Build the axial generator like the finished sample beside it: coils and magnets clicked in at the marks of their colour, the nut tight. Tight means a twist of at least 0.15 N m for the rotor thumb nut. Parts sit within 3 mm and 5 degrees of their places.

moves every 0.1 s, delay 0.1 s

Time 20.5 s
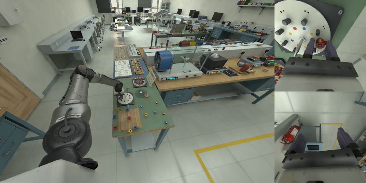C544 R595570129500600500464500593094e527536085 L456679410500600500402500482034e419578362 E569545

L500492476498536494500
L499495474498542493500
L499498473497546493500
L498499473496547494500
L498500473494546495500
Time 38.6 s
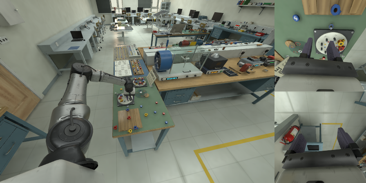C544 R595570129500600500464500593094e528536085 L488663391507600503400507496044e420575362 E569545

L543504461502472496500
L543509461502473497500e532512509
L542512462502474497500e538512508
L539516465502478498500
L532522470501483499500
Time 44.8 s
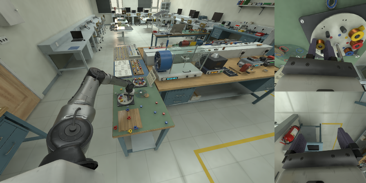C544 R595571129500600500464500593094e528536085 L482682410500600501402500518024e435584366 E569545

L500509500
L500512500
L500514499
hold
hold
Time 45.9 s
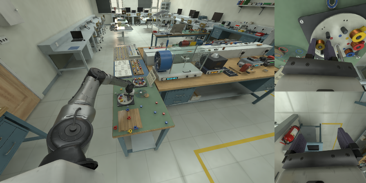C544 R595571129500600500464500593094e528536085 L482682410501600501402501518031e436584366 E569545

hold
hold
hold
hold
L500493500500500500510
L500486498499500501500
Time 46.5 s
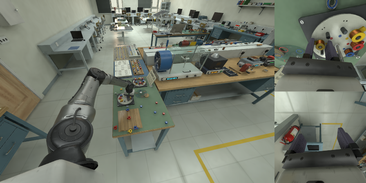C544 R595571129500600500464500593094e528536085 L482682410501600501402500518034e435584366 E569545

L499480486498500503500
L499480470497500505500
L498485455495500508500
L498493447493500510500
L498499448493500509500
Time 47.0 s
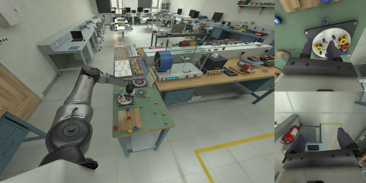C544 R595571129500600500464500593094e528536085 L481673397492600496402493518044e429580365 E569545

L498502454495499508500
L498506463496499506500
L499508471
L499509482
L499509492
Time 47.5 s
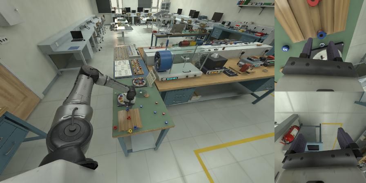C544 R595571129500600500464500593094e528536085 L481675377482598489403484518044e427579364 E569545

L500506498
hold
hold
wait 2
L498501499501501498500
L497502497503503496500
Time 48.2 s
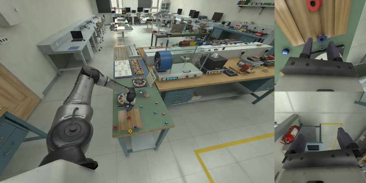C544 R595571129500600500464500593094e528536085 L481677376482598489403484518044e428580364 E569545

L495504496505505492500
L496506496507505490500
L497509498506504490500
L499511498504504492500
L500511499
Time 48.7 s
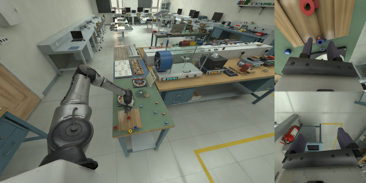C544 R595571129500600500464500593094e528536085 L479680374495600499403495524044e423578363 E569545

L500509500501501499500
hold
L500502500
hold
hold
L501500500500500500460
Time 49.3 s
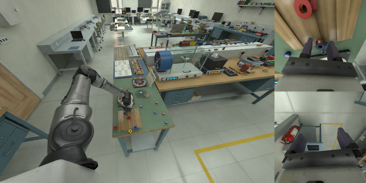C544 R595571129500600500464500593094e528536085 L479684374498600501403498526044e423579363 E569545

L501500500500500500460
L500500500500500500460
L500500500500500500460
hold
hold
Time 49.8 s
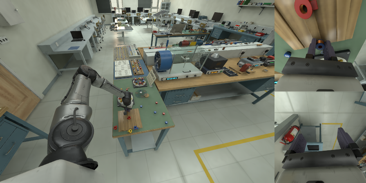C544 R595571129500600500464500593094e528536085 L479684374498600501403498526025e424579363 E569545

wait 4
L500493500
L500486501500497500500
L499480504500486499500
L497480507500474500500
L495482511500464500500
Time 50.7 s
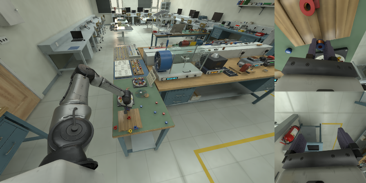C544 R595571129500600500464500593094e528536085 L479679375498600501402498518024e421577362 E569545

L494486515500458500500
Re500500500 L493491519500454499500e492499497
L493494520500453500500
L493497519501453500500
L492499519501454500500
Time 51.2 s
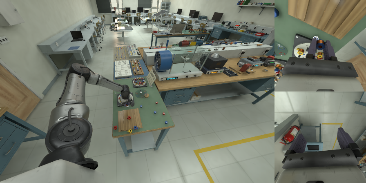C544 R595571129500600500464500593094e528536085 L476672383499600499415499448024e417575361 E569545

L492500520501455499500
L492500520500457499500
L493501519500461500500
L494502518500467500500
L494503517501476500500
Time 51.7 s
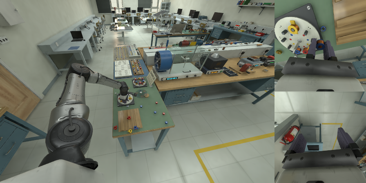C544 R595571129500600500464500593094e528536085 L472672392500600499475499403024e417574361 E569545

L493504516501485500500
L495506512500492500500
L498507507
L500505502
L500503500
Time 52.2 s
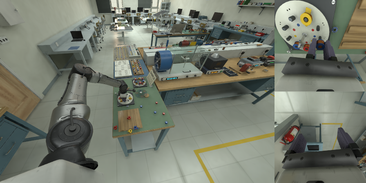C544 R595571129500600500464500593094e528536085 L469675399500600499501499400024e419576362 E569545

hold
hold
hold
L500502500
L500505500500500501500
L500508500
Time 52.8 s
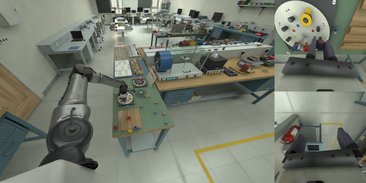C544 R595571129500600500464500593094e528536085 L469676399500600500501500400024e420576362 E569545

L500509500
L500510500
L500511500
L500509500
L500507500
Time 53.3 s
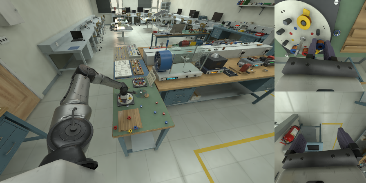C544 R595571129500600500464500593094e528536085 L469680399499600499501499400024e423578363 E569545

L500507500
L500510500
L500513500
L500515500
L500514500
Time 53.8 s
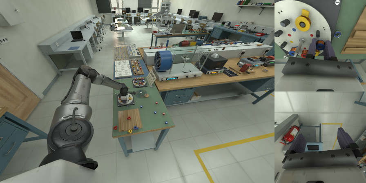C544 R595571129500600500464500593094e528537084 L469682399499600499501499400025e424579363 E569545

hold
hold
L500507501501500500510
L500501501
L500500501
hold
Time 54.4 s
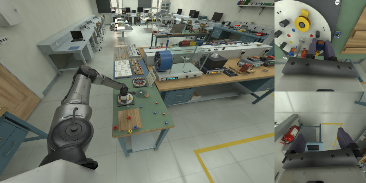C544 R595571129500600500464500593094e528536085 L469682399499600498501498400025e424579363 E569545

L500499500501500500500
hold
hold
hold
L501493500500501500510
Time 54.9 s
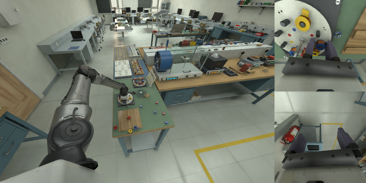C544 R595571129500600500464500593094e528536085 L469682399499600500501500400034e424579363 E569545

L501485497500503500500
L505481486500512499500
L509483473499522499500
L513489463498532498500
L514494460498538498500
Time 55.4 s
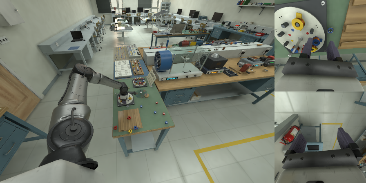C544 R595571129500600500464500593094e528536085 L471675394500600499485499401044e419575362 E569545

L514498460497541498500e496500498
L513500461497542499500e499502499
L513501461497541499500e503503501
L513501461497540499500e506502502
L513502462497536499500e509504502
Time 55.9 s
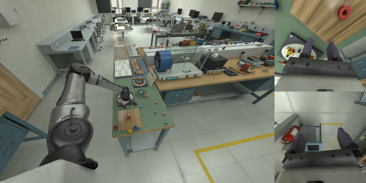C544 R595570129500600500464500593094e528536085 L478673374501600495424497435044e417574361 E569545

L512503466497530500500e510505503
L510504470498521500500
L509506475499513500500
L505509483499506500500
L502509491
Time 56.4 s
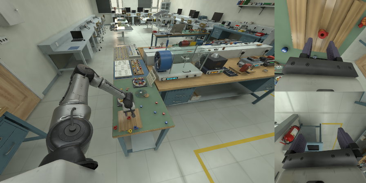C544 R595571129500600500464500593094e528536085 L484676357498600491403496477044e422577363 E569545

L500506497
L500503499
hold
hold
hold
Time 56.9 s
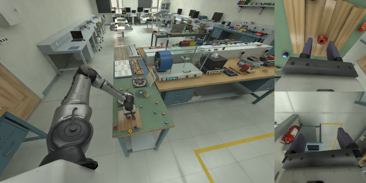C544 R595571129500600500464500593094e528536085 L484678355498600491402496478044e424579363 E569545

L499501499502502500500
L498503497505503500500
L498508496506503499500
L499512497505502499500
L499512499503502499500
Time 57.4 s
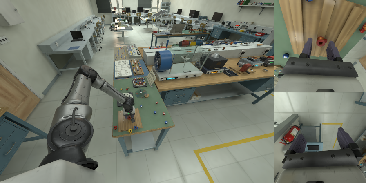C544 R595571129500600500464500593094e528536085 L484681354498600497402498481044e424579363 E569545

L499509500
hold
L500502500
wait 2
L500500500500500500460
L500500500500500500460
L500500500500500500460
hold
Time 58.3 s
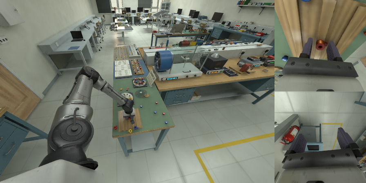C544 R595571129500600500464500593094e528536085 L484684354499600499402499483044e426581364 E569545

hold
L500500500500500500463
hold
hold
hold
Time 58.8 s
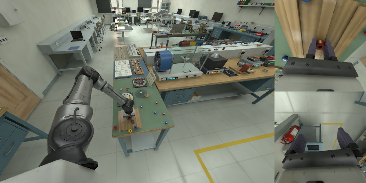C544 R595571129500600500464500593094e528536085 L484684354499600499402499483024e426581364 E569545

hold
L500491500
L500481502500503500500
L499470509500511500500
L498465518500521500500
L496467529500530500500
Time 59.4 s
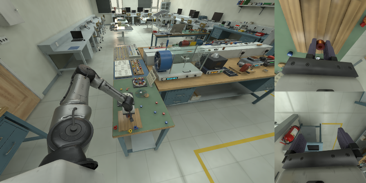C544 R595571129500600500464500593094e528536085 L483675356499600499400499493024e422578363 E569545

L494473538500535500500
L493482544500538500500e487495496
L494488545500541500500e493498498
L494493544500542500500e498500500
L495495544500542499500e503500501
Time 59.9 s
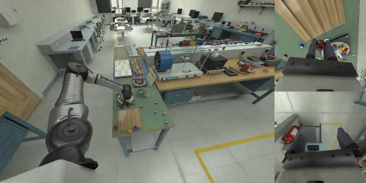C544 R595570129500600500464500593094e528536085 L480664376499600499416499554024e415573360 E569545

L495499544500543499500e506502502
L494500544501543500500e509503503
L493501544501542500500e510504503
L493501545500541500500e513506505
L494502547500540500500
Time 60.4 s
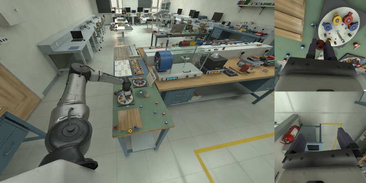C544 R595571129500600500464500593094e528536085 L477664398499600500474500597024e418574361 E569545

L494504548500538500500
L494507546501533500500
L494511541501527500500
L496517531501517500500
L497522520500509500500
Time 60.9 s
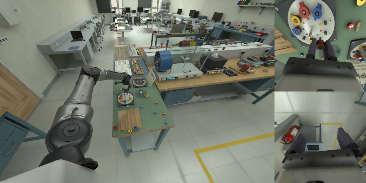C544 R595571129500600500464500593094e528536085 L474667421500600500530500595024e429579365 E569545

L499521509
L499516502
L499509500
hold
hold
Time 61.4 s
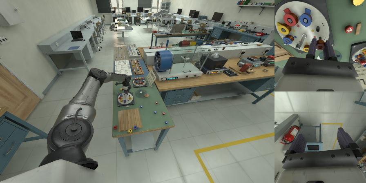C544 R595571129500600500464500593094e528536085 L473675425500600500534500594024e437585366 E569545

L501500500
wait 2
L499503500500500501500
L499506500
L499509500
L499510500
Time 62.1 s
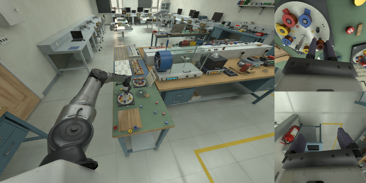C544 R595571129500600500464500593094e528536085 L473677424499600500534501594024e438586366 E569545

L499510500e508503501
L500511500
L500508500
L499507500
L499507500
